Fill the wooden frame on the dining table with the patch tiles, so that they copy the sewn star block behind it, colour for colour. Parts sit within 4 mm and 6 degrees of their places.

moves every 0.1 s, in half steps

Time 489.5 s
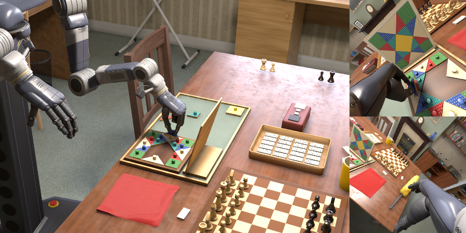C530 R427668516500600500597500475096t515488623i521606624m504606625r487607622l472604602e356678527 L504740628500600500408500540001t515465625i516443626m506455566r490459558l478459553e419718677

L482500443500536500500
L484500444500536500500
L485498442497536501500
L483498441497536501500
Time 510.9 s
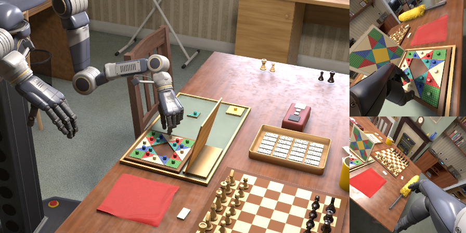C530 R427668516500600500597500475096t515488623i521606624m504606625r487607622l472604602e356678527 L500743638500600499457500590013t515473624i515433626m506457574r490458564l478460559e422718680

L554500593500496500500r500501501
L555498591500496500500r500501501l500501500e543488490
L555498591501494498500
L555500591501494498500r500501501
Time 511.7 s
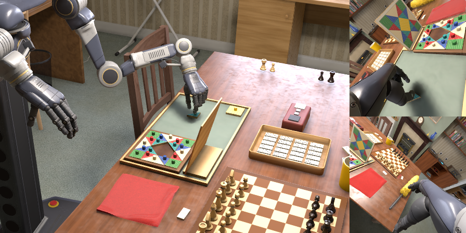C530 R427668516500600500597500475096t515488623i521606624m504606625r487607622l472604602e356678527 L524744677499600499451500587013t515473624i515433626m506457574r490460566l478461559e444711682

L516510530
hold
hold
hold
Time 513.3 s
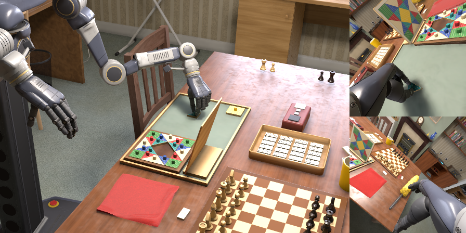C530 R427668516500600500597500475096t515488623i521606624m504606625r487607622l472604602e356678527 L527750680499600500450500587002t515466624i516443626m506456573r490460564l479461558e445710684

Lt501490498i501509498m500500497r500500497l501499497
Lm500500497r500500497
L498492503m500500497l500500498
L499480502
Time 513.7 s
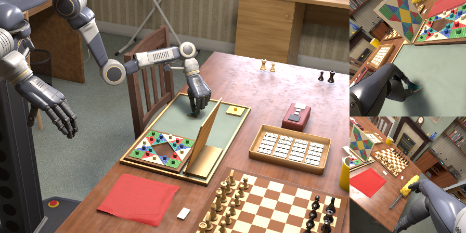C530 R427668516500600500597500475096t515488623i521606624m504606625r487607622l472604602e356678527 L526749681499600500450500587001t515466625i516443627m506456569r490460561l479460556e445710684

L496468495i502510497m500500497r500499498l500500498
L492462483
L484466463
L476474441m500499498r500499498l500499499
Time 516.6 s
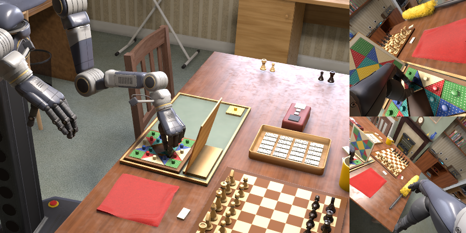C530 R427668516500600500597500475096t515488623i521606624m504606625r487607622l472604602e356678527 L500746607500600500448500585001t515466625i516443627m506455565r490458558l478459553e426715671

L500510500
L501506498
hold
L500500500
L499500502
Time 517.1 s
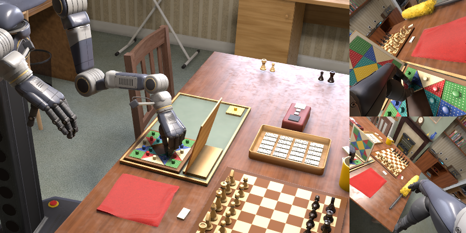C530 R427668516500600500597500475096t515488623i521606624m504606625r487607622l472604602e356678527 L501748607500600500448500585001t515466625i516443627m506455565r490458558l478459553e426715671

hold
hold
Lt501494498i500507498
L499500502t500498499i500502499
Lt500501500i500499500
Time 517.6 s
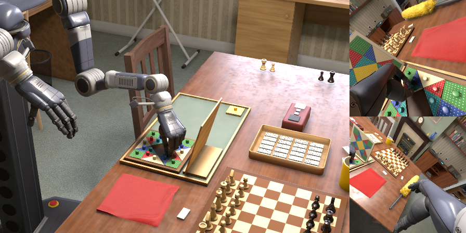C530 R427668516500600500597500475096t515488623i521606624m504606625r487607622l472604602e356678527 L501748607500600500448500585003t515467625i516443626m506455565r490458558l478459553e426715671

L499498502t500502500i500498500
Lt500503500i500496500
L498494503t500504500i500495500m500500501
L498480503t500507499i499491499m500500502r500502503l500501502
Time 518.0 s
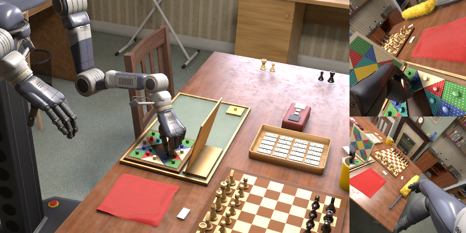C530 R427668516500600500597500475096t515488623i521606624m504606625r487607622l472604602e356678527 L500747607500600500448500585008t515470625i516439626m507455565r490458558l478459553e426715671

L499470504500498500500t500504499i499493499m500503505r500503504l501502503e500496488
L507476512500492500500i499496499m500502505r500501506l500501503
L514488526500486500500m500500503
L528496549500480500500m500500502r500499503l500500502
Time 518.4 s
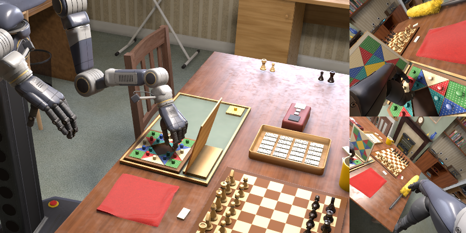C530 R427668516500600500597500475096t515488623i521606624m504606625r487607622l472604602e356678527 L503743611500600500441500581013t515473624i515433625m507457570r490460564l478461557e426715670

L539498568500476500500m500500502r500500502
L548498580500474500500m500500502
L551500583500474500500t500499500m500500502l500500502
L554500586500474500500m500500502
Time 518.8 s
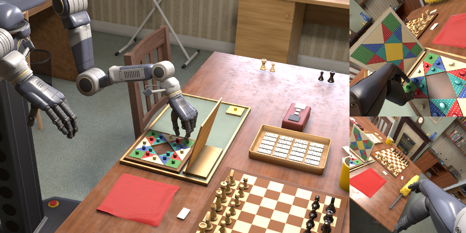C530 R427668516500600500597500475096t515488623i521606624m504606625r487607622l472604602e356678527 L514743628500600500427500568013t515473624i515433625m507457572r490460566l478461559e427715672

L556500587501474498500m500500502
L557498585501474498500l501500501
L556498582500476500500m499499501
L559498582500476500500
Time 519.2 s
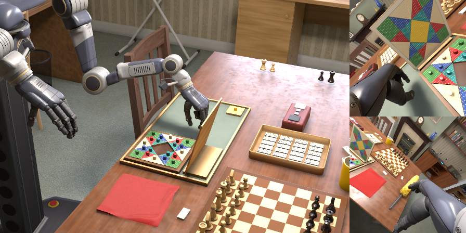C530 R427668516500600500597500475096t515488623i521606624m504606625r487607622l472604602e356678527 L526743646500600500415500553012t515472624i515433625m506457574r490460566l479461560e432714673

L559500582500474500500
L560498580501474498500
L563498579501474498500e543480492
L564498578500474500500
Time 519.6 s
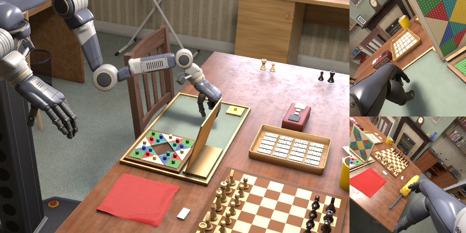C530 R427668516500600500597500475096t515488623i521606624m504606625r487607622l472604602e356678527 L538743662500600500407500537013t515472624i515433625m506457574r490460566l479461560e440711673

L565498576500474500500
L568498575501474498500
L567500573501474498500
L568498571501474498500
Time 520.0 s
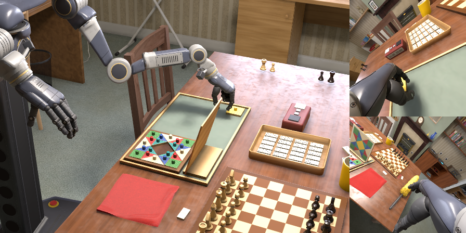C530 R427668516500600500597500475096t515488623i521606624m504606625r487607622l472604602e356678527 L555743680499600500401499516013t515472624i515433625m506457574r490460566l479461560e453704674

L570500568499474497500
L560506554499478497500
L544514538501482498500
L522510521501490498500
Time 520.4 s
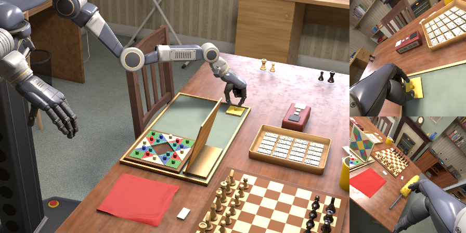C530 R427668516500600500597500475096t515488623i521606624m504606625r487607622l472604602e356678527 L567745690500600500400500501013t515472624i515433625m506457574r490460566l479461560e464695679

hold
hold
L498500499
hold
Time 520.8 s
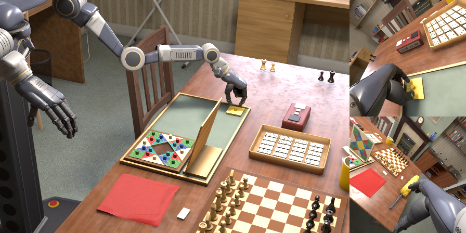C530 R427668516500600500597500475096t515488623i521606624m504606625r487607622l472604602e356678527 L567745691500600500400500500013t515472624i515433625m506457574r490460566l479461560e464694680

hold
L502510501t500497500i500504500
L503522502t500496500i500505500
L501522503i500505500
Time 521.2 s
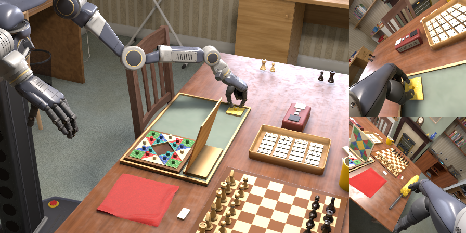C530 R427668516500600500597500475096t515488623i521606624m504606625r487607622l472604602e356678527 L568749691500600500400500500008t515470624i515436626m506457574r490460566l479461560e465694681

L499516502t500497500i501505500
Lt500497500i501505500
Lt500497500i501505500
Lt500497500i500505500
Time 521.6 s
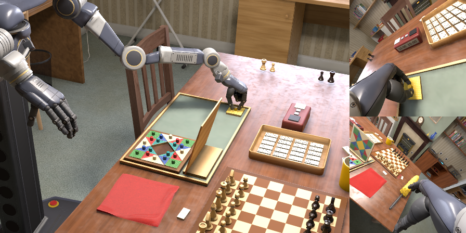C530 R427668516500600500597500475096t515488623i521606624m504606625r487607622l472604602e356678527 L568750691500600500400500500003t515467624i516441626m506457574r490460566l479461560e465694681

Lt500496500
Lt500498499i500504498l500500499
Lt500495498i501506497m501500497r500499498l500500498
Lr500500497l500500497
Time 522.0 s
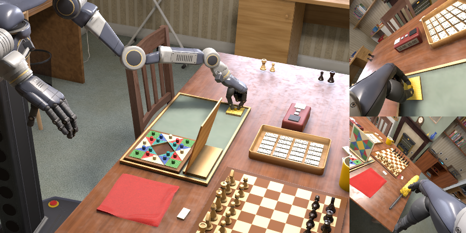C530 R427668516500600500597500475096t515488623i521606624m504606625r487607622l472604602e356678527 L568750691500600500400500500002t515467624i516443625m506456573r490460565l479461559e465694681

Lt500492499i501507499m500500497
L499492502m500500497r500500497l501500497
L499478502m500500497r500500497
L493466496500502500500t501493498m500500497l500499498
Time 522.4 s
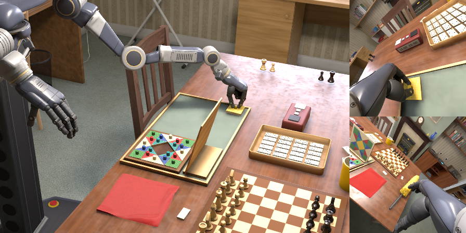C530 R427668516500600500597500475096t515488623i521606624m504606625r487607622l472604602e356678527 L568747691500600500400500500001t515466625i516443626m506456569r491460561l479461555e465694681

L483462486500508500500i501508497m500500497r500499498l500499498
L468466472500514500500m500500497
L453474455500518500500
L439486441499520502500r499499498l500499499
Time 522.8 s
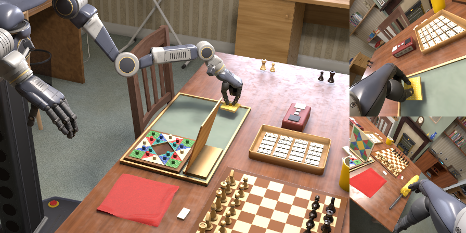C530 R427668516500600500597500475096t515488623i521606624m504606625r487607622l472604602e356678527 L560741683501600501401501511001t515466625i516444626m506456566r491459560l479460554e459699677

L431494433499520502500
L428498431500520500500e443536474
L426500430500520500500
L426500430499520502500
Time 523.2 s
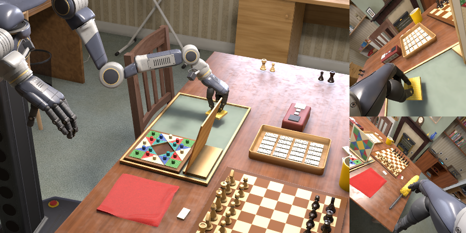C530 R427668516500600500597500475096t515488623i521606624m504606625r487607622l472604602e356678527 L544740667501600501403501526001t515466625i516444626m507456566r490458558l478459553e446707672

L428500431499520502500
L429500430499520502500
L428502431499520502500
L428500431499520502500
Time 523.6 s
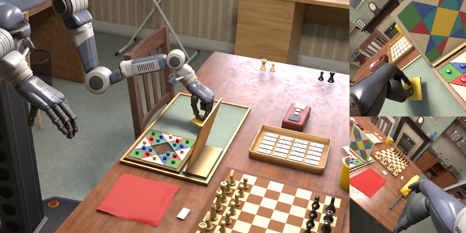C530 R427668516500600500597500475096t515488623i521606624m504606625r487607622l472604602e356678527 L529741651501600500409501541001t515466625i516444626m507456566r490458558l478459553e434713672

L426500430499520502500
L428500431499520502500
L428500431499520502500
L429500430499520502500
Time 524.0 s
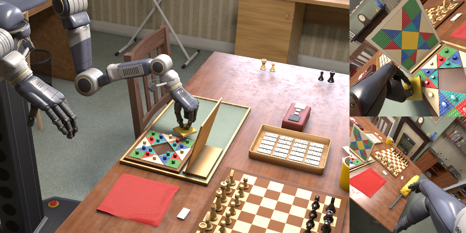C530 R427668516500600500597500475096t515488623i521606624m504606625r487607622l472604602e356678527 L513741635500600500416500554001t515466625i516444626m507456566r490458558l478459553e425716674

L429500430500522500500
L431498433500520500500
L435498438500520500500
L446502450499518502500
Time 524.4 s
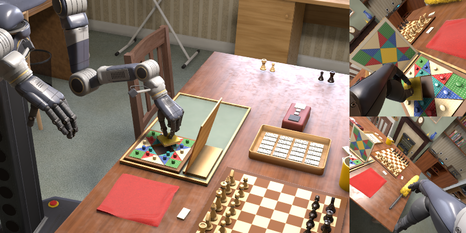C530 R427668516500600500597500475096t515488623i521606624m504606625r487607622l472604602e356678527 L499741620501600500425500566001t515466625i516444626m507456566r490458558l478459553e420718676

L463508466499516502500
L479514481499512502500
L492522495
L498518503
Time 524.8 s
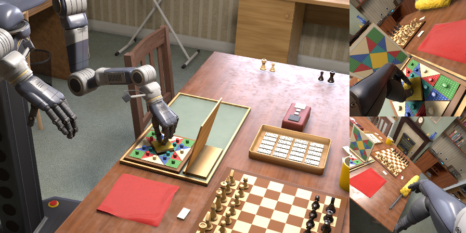C530 R427668516500600500597500475096t515488623i521606624m504606625r487607622l472604602e356678527 L495744617500600500430500571001t515466625i516444626m507456566r490458558l478459553e418718677

L499508504
hold
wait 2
L500500500500498500500
L502502501
